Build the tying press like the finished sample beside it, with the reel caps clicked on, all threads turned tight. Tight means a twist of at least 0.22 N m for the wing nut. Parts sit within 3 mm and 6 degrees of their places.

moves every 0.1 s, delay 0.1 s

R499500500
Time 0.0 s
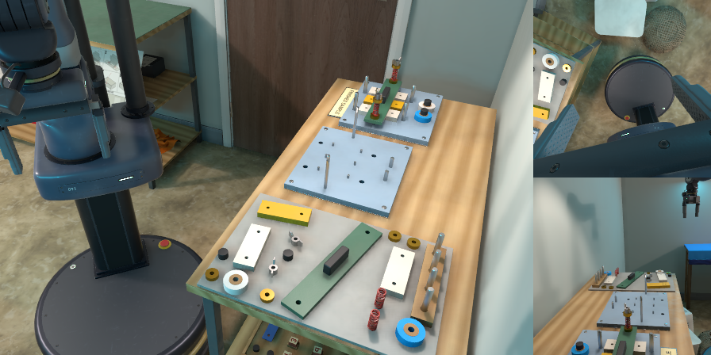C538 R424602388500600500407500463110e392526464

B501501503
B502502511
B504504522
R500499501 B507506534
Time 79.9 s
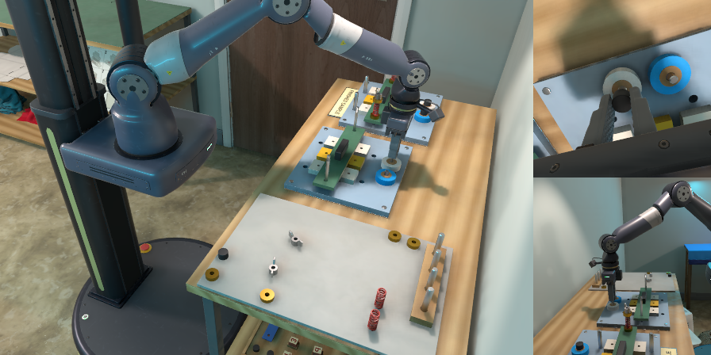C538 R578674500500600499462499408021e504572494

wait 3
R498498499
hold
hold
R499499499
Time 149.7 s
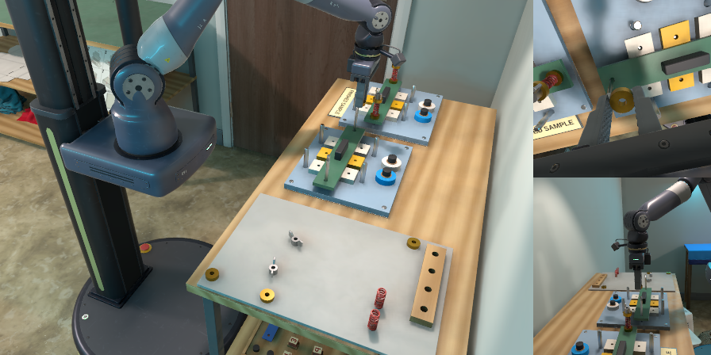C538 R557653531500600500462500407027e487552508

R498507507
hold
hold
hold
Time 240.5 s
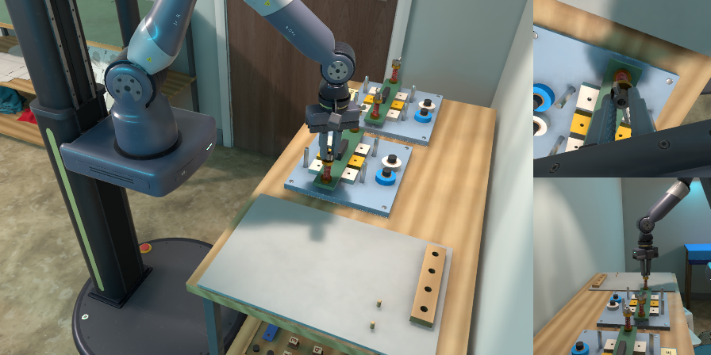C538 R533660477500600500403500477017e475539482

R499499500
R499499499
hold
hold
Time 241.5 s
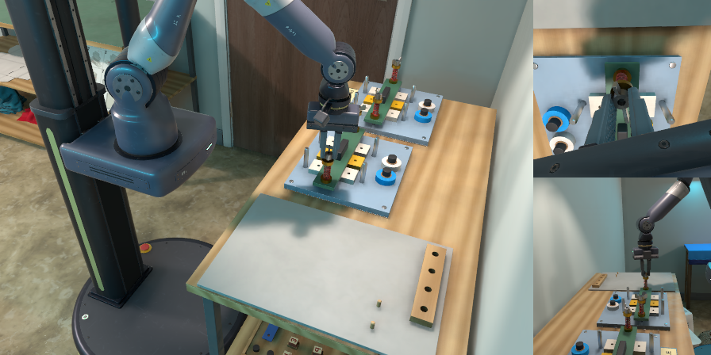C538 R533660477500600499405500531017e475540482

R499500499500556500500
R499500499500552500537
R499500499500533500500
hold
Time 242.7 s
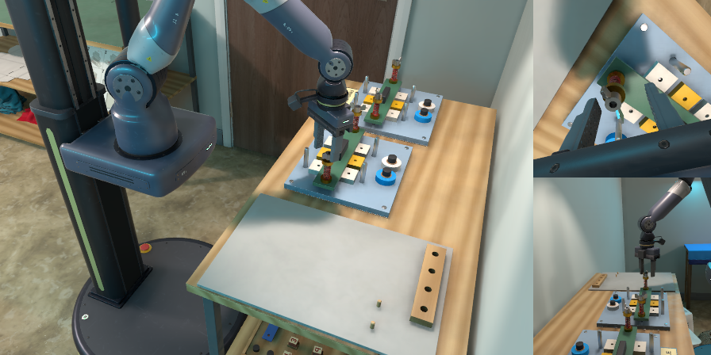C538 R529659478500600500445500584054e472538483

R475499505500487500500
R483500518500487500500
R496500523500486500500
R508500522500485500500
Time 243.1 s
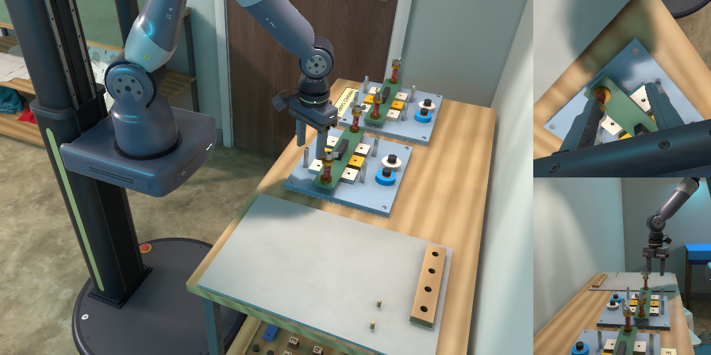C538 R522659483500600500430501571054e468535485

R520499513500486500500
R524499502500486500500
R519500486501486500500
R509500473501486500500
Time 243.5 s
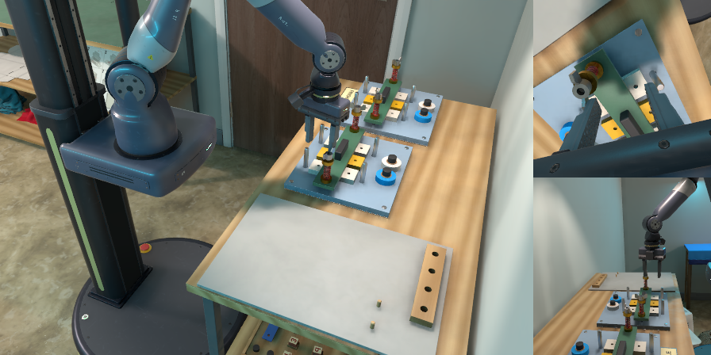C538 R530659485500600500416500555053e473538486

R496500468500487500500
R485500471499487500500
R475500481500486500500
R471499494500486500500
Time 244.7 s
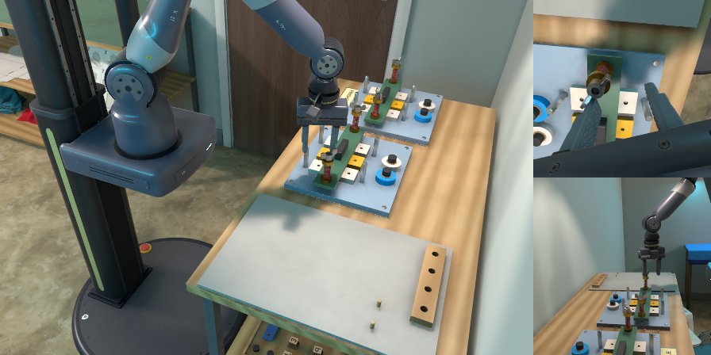C538 R529660479499600500400499496053e473538483

R497500468500487499500
R485500472500487499500
R477500486500487500500
R475500503500487500500
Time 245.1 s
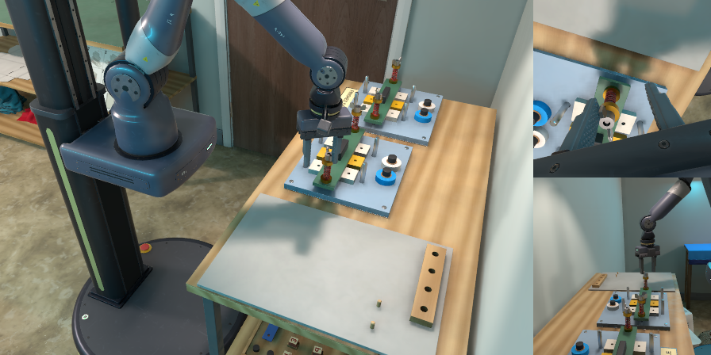C538 R525660468500600500403500476054e470537479

R480500515500486500500
R490499522500486500500
R504499522500486501500
R517500518500486500500
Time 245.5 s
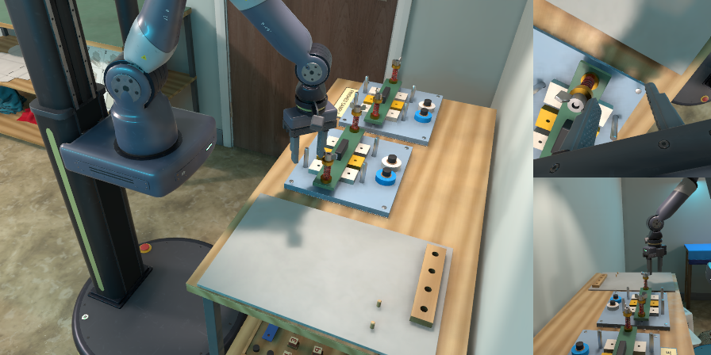C538 R521660476500600500410500456053e468535482

R524500503500487500500
R527500489500486500500
R522499476500486499500
R513499470500486499500
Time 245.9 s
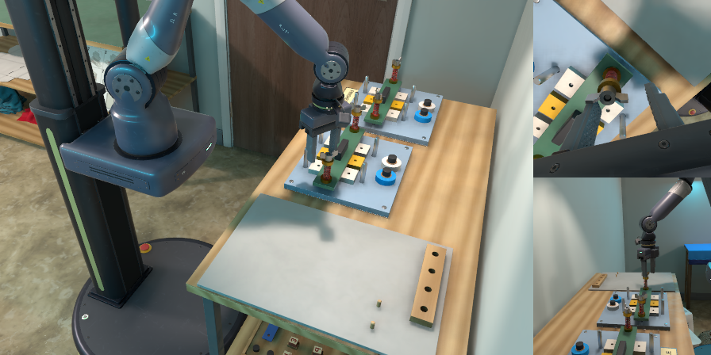C538 R531660473500600500421500439054e474539481

R497499471500486500500
R483500479500487500500
R476500493500487499500
R476500506500486500500
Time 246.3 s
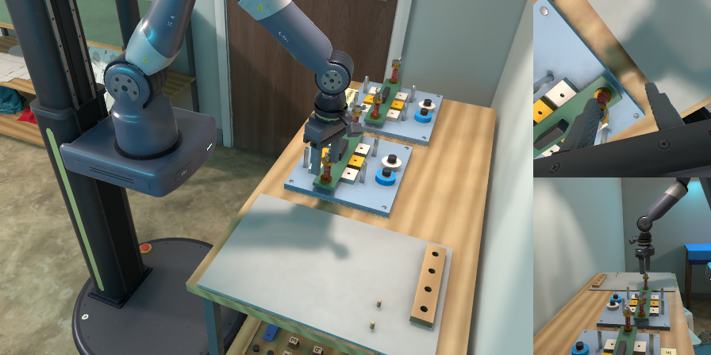C538 R527660465500600500435501424054e472538477

R482500517499486500500
R492500523499487500500
R510500521500486500500
R524499513501486500500
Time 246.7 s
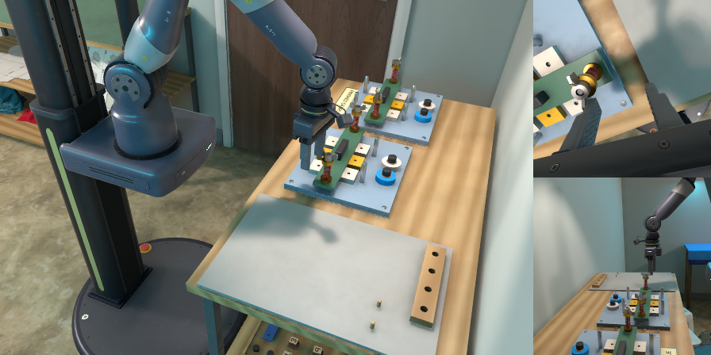C538 R525660473500600499452500412053e470537481

R529499501501487500500
R527498491500487500500
R517490490500492500500
R505483496
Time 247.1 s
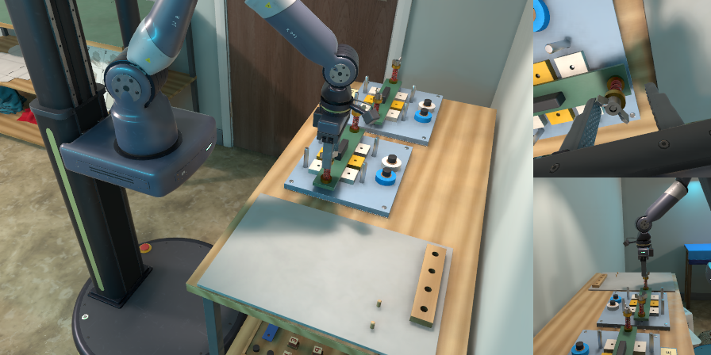C538 R535659472499600500468500405054e475540480

R497486504
R494496509
R494500511
R495500510
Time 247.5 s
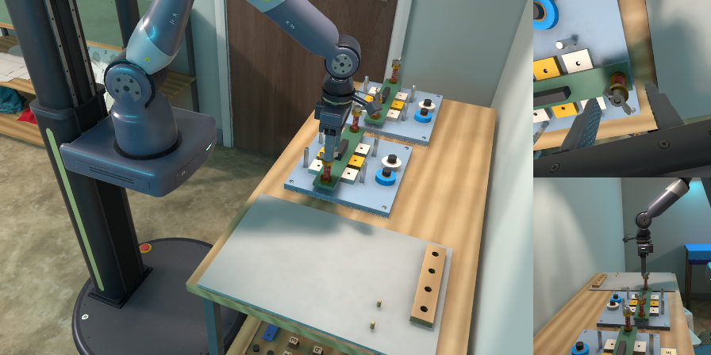C538 R534656475500600500468500405054e473538482

R497499506
hold
hold
hold
R499504499500489500500
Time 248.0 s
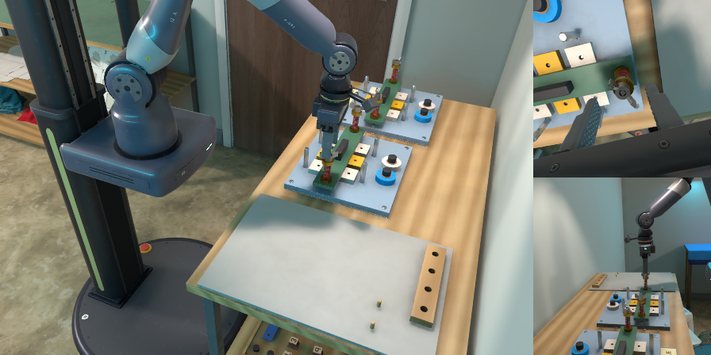C538 R533655476500600500468500405054e472538482

R499509499500480499500
R499513500500481499500
R499513500500487500460
R499509500500493500460
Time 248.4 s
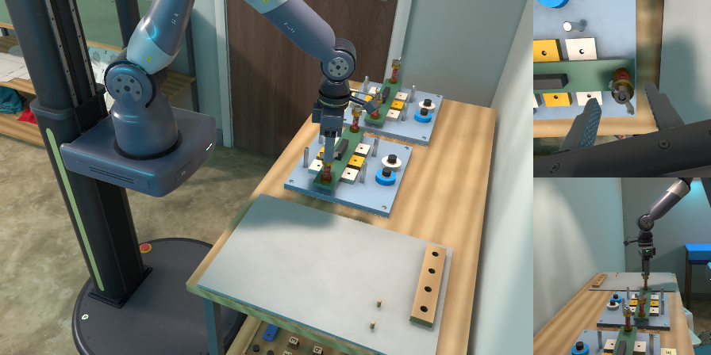C538 R533660476500600500491500400054e475540482

R499503499500498500460
R499499499500500500460
R499499500500500500465
R499499500
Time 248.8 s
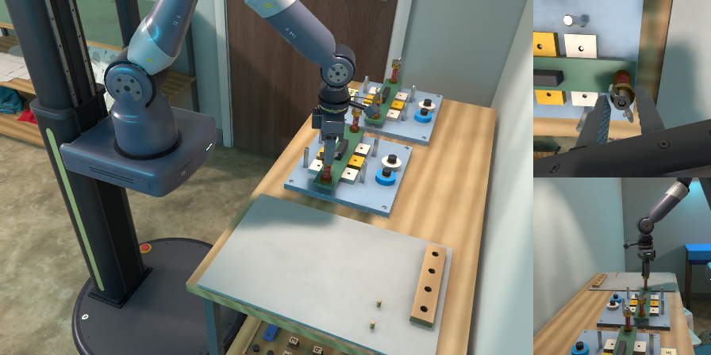C538 R533661476500600500495500400021e476540482

hold
hold
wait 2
R499499500500521500500
R499499500500542500500
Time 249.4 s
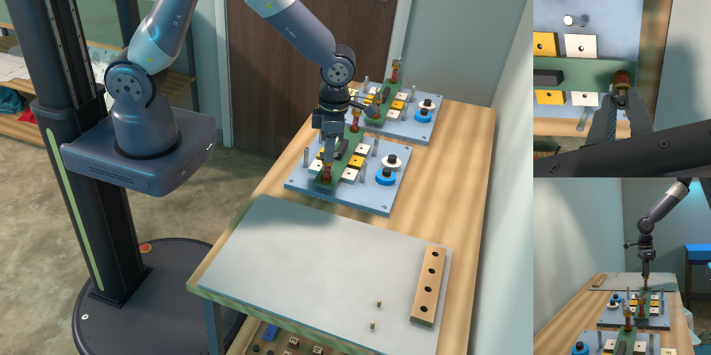C538 R533661476500600500491500400016e476540482

R500500500500550499500
R500500500500550499500
R499500499500550500500
R499500499501550500500
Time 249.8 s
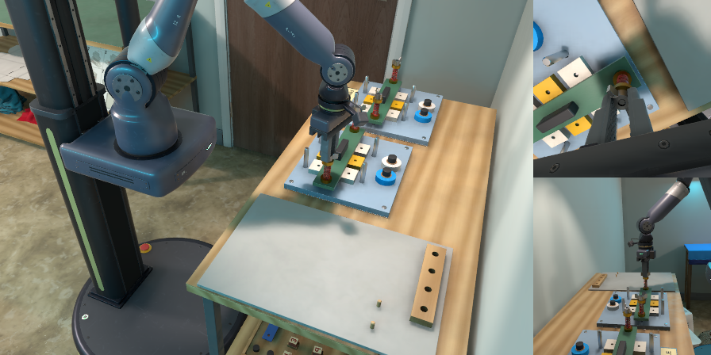C538 R533661476500600499427500432016e476540482

R499500499501551500500
R499500499500551500500
R499500499500551500500
R499500499500551499500
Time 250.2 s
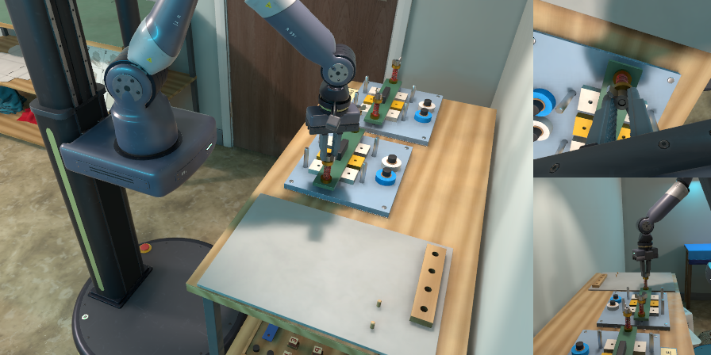C538 R533661476500600500400500500016e476540482

R499500499500551499500
R499500500500550500500
R499500500500541500500
R499500500500530500500
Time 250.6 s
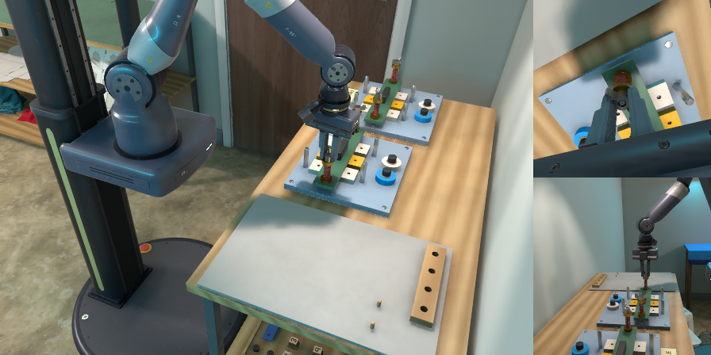C538 R533661476500600500424500566016e476540482

R499500500500520500500
R499500500500514499500
R499500500500509499500
hold
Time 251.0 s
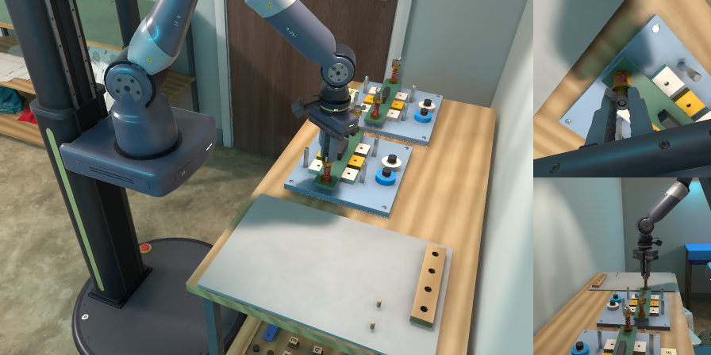C538 R533661476500600500442501581017e476540482

hold
R499500500500503500537
hold
hold
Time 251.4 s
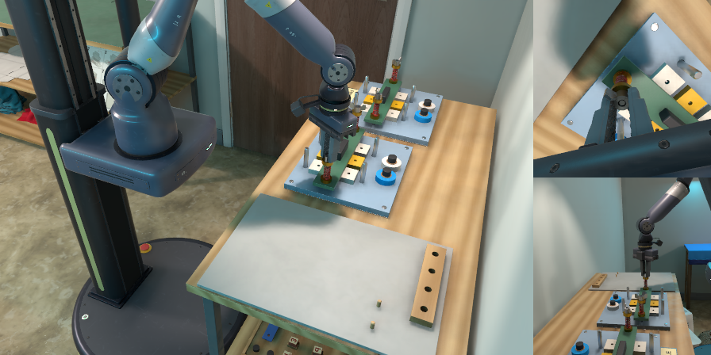C538 R533662476500600500443500582025e476540482

hold
hold
hold
hold
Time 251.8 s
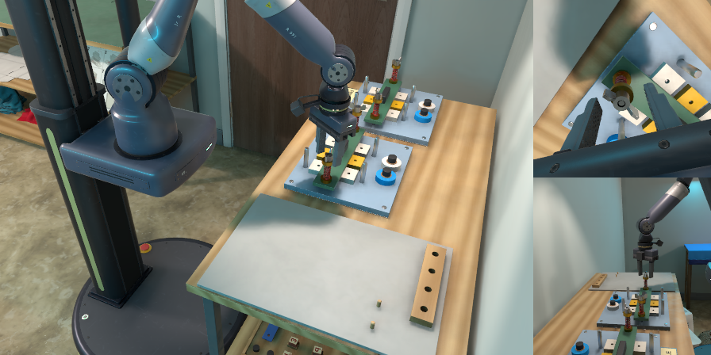C538 R533662476500600499444500583054e476540482

hold
hold
R499499499
hold
R499499499
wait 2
R499495500
R499490500
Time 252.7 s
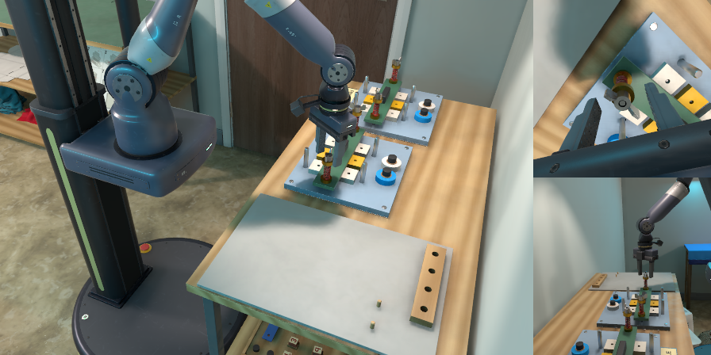C538 R533661476500600499445500583054e475540482

R499482500
R499477500500498500500
R502476506500483500500
R505479513500467500500
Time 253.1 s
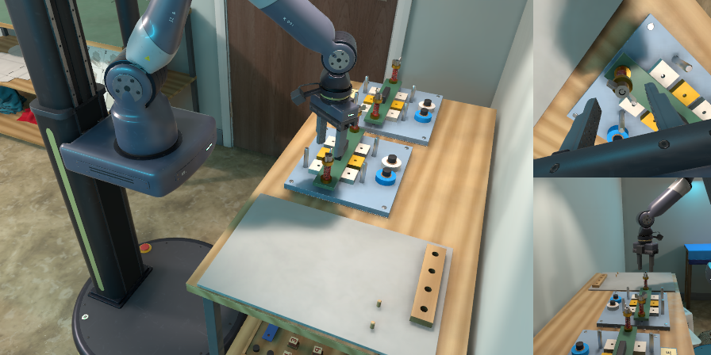C538 R533652477500600499436501577054e470536483

R507486517500458500500
R507491518500455500500
R507495518500454500500
R508496518500452500500
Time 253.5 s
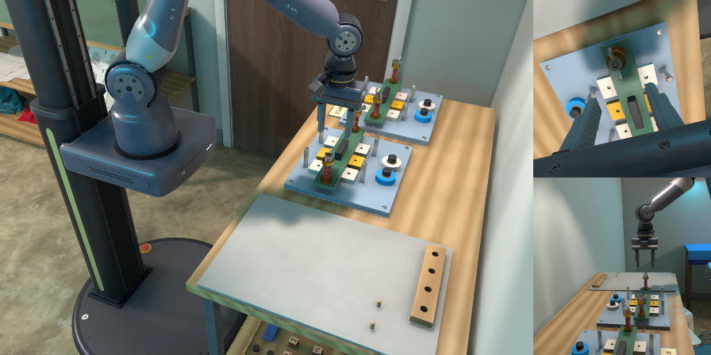C538 R536648485501600499403501522054e470536486

R508498518500452500500
R507498519500452500500
R507499518500453500500
R507499518500453500500
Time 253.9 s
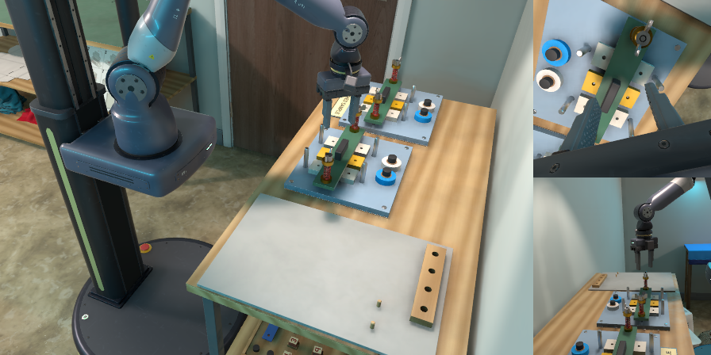C538 R540647493500600500412500453054e472537490

R508499518500453500500
R508500518500453500500
R507500518500453500500
R507500518500453500500
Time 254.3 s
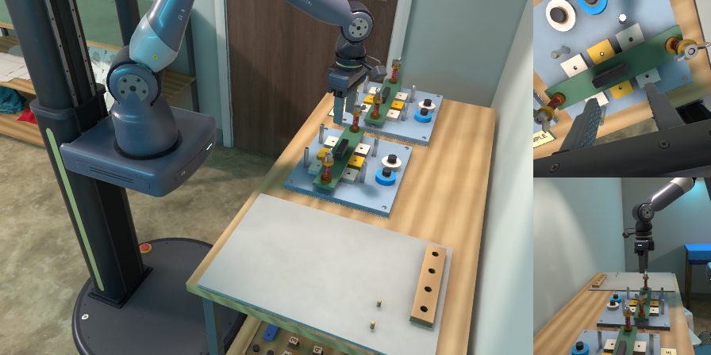C538 R543647501500600500463500407054e474539493

R507499518500453500500
R507500518500453500500
R508500519501452500500
R508500518500452500500
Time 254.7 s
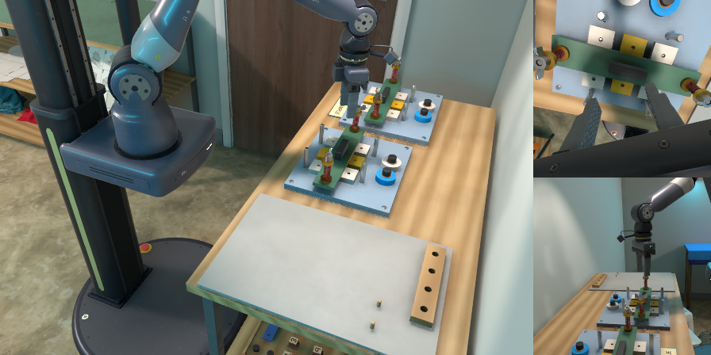C538 R547647509500600500532500405054e477541497

R507500518500452499500
R507500518500452499500
R507501518500453500500
R507501518500453500500
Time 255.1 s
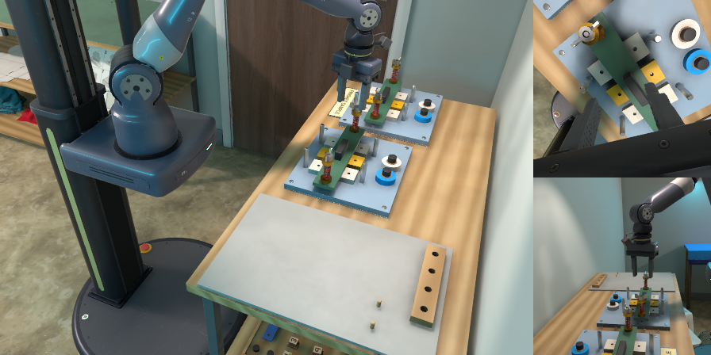C538 R550648518500600500586500449054e480544501

R508501518500453499500
R507502518500454499500
R507503518500453500500
R507505518500453500500
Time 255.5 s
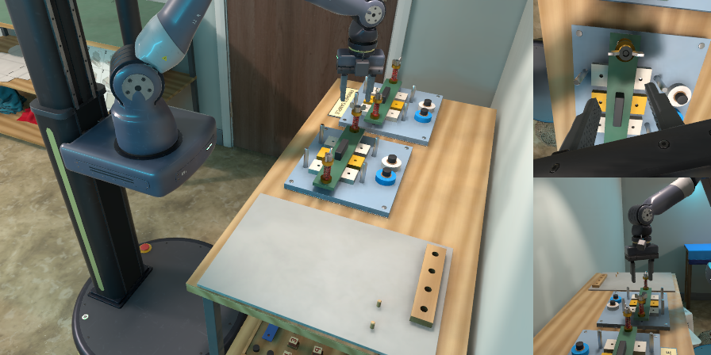C538 R554649526500600500599500517054e483548505

R508507517500454499500
R507510516500457499500
R505511512500468500500
R502512507500480500500
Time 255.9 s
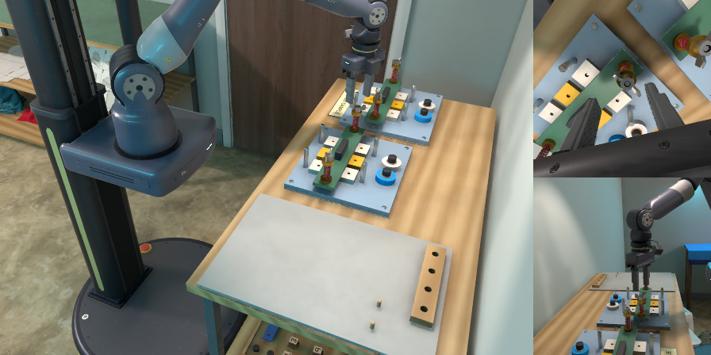C538 R557654533500600500571500570054e487552509

R500507502500492499500
hold
R499499500500500500500
hold
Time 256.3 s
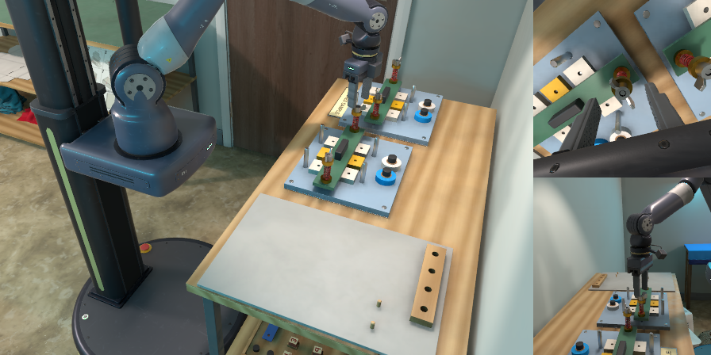C538 R557656534500600500566500575054e488553509

hold
R499501499500498500500
R499503499500494500500
R499506499500491500500
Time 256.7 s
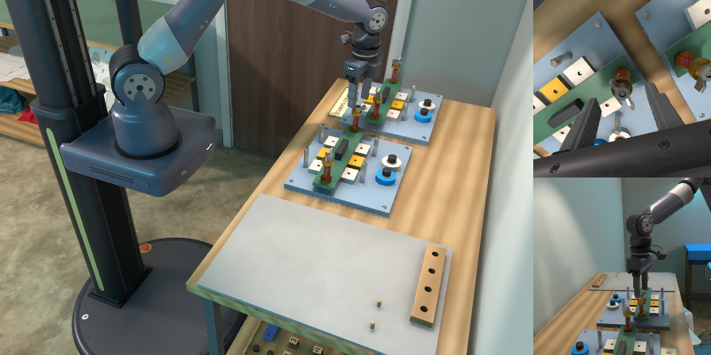C538 R557656534500600500563500578054e488554510

R499508499500490500500
R499510500500493500500
R499510500
R499506500500499500500
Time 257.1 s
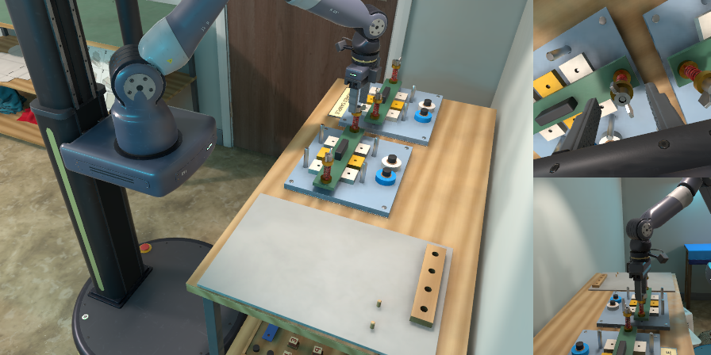C538 R557661534500600500555500584054e489556510

hold
R499499499
R499499499500500499460
R499499499500500499460
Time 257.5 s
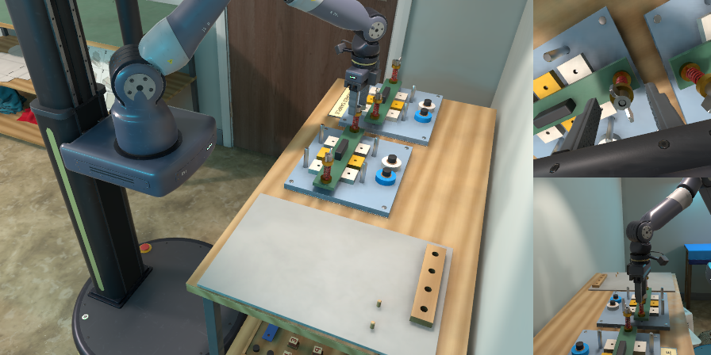C538 R557661534500600500554500584053e490556510

R499499500501500500460
R499499500501500500460
R499499499500500500465
hold
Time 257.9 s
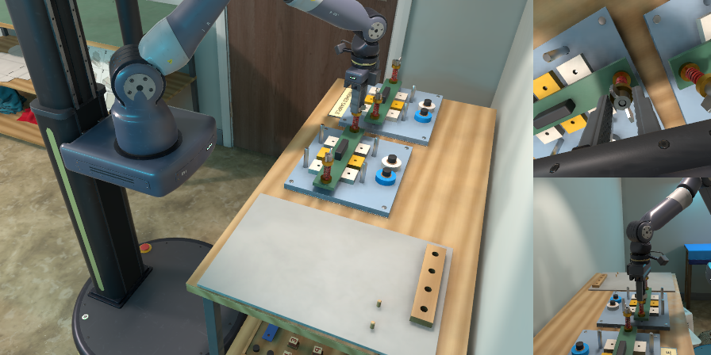C538 R557661534500600500554500584017e489556510

hold
hold
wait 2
R499499499500519500500
R499499499500538500500
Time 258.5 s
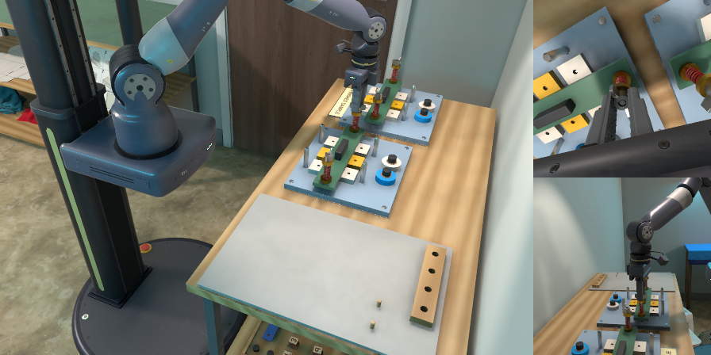C538 R557661534500600500563500578016e490556510

R499499499500546500500
R499499499500548500500
R499499499500547500500
R499499499501547500500
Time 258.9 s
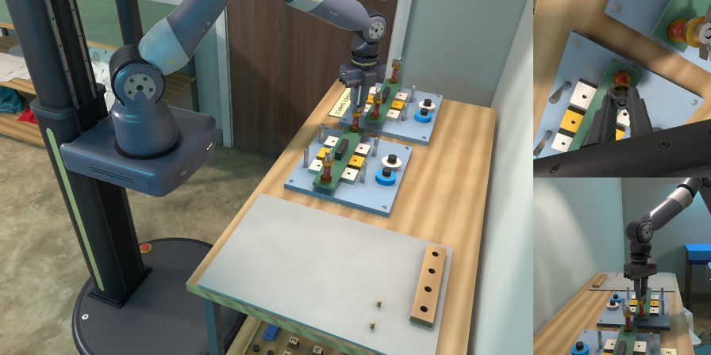C538 R557661534500600500598500520016e490556510

R499500499501547500500
R499500499500547500500
R499500499500548500500
R499500500500546500500
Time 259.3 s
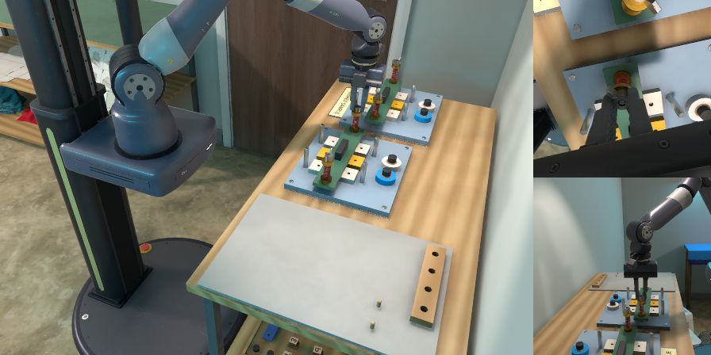C538 R557661534500600500588500453016e490556510

R499500500500538500500
R499499500500529500500
R499499500500521500500
R499499500500514500500
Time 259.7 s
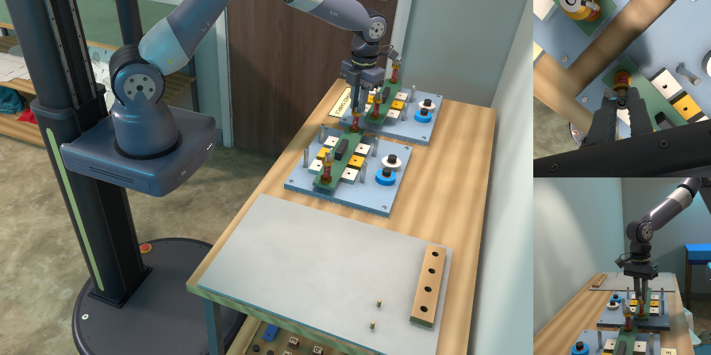C538 R557661534500600500561500421016e490556510

hold
hold
R499499499500503500500
hold
R499499499500503500537
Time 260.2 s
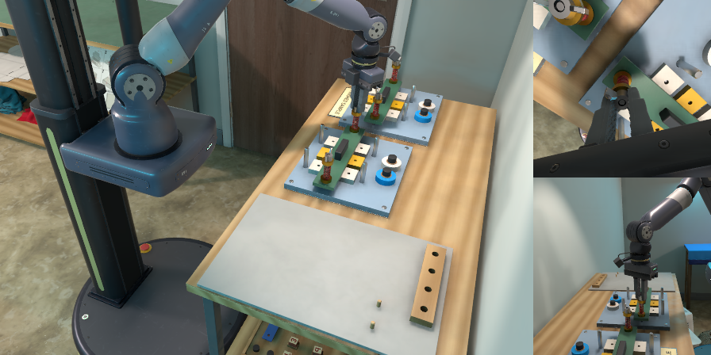C538 R557661534500600500557500418016e490556510

hold
hold
hold
hold
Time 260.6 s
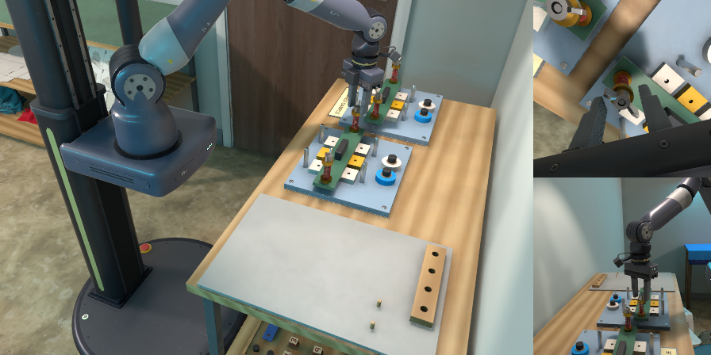C538 R557661534500600500555500416049e490556510

hold
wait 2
R499495500
R499490500
R499483500
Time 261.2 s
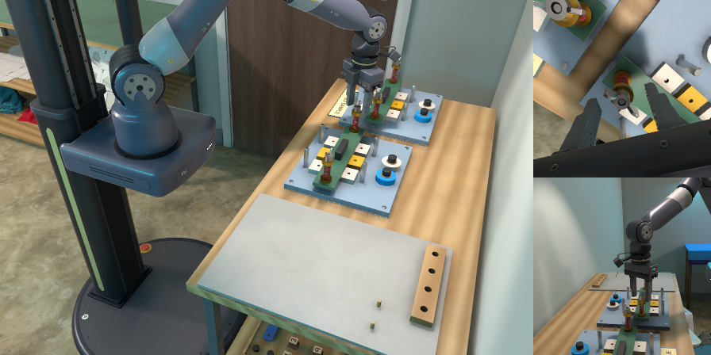C538 R557660534500600500555500416053e489555510

R498476500
R492466502
R484459506
R472463511
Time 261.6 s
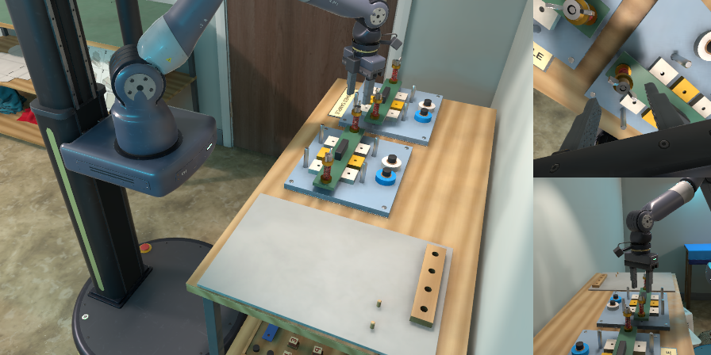C538 R555648535500600500555500416053e483549509

R464474514
R468483513
R478490509
R489496504501500500500
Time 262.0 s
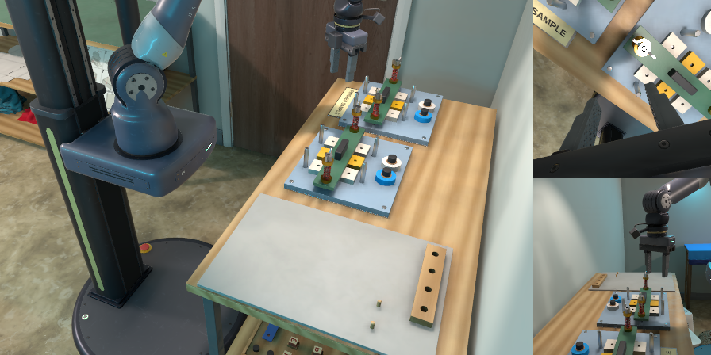C538 R542638540500600500555499416053e472541509

hold
hold
hold
hold
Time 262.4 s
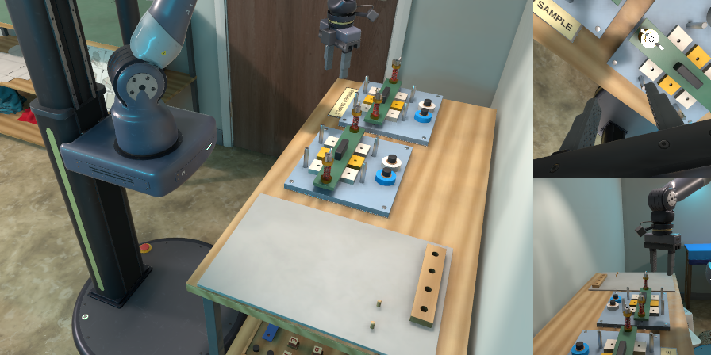C538 R541638540500600500555500416053e471540509

hold
hold
hold
hold
